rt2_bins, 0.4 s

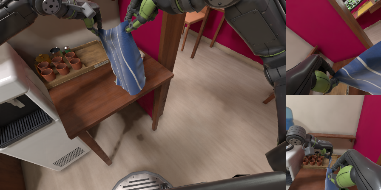R 457 -23 368, 9 62 -78, 95 19 26, 0, tips 15 41 124, 17 51 125, 6 45 63, -10 43 56, -22 42 51. L 622 88 281, 30 -6 -95, -82 49 -29, 0, tips 16 -39 124, 17 -53 125, 7 -45 63, -10 -43 56, -22 -42 51. Base. Head -8 52. Camera 98 -11 534, 61 -9 -79, -14 -99 0

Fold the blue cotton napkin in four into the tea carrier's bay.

0 128 136 101 149 150 91 255 128 128 128 128 128 128 128 128 128 128 128 128 128 128 128 137 139 128 163 124 105 255 128 128 128 128 128 128 128 128 128 128 128 128 128 128 128 128 128 128 128 128
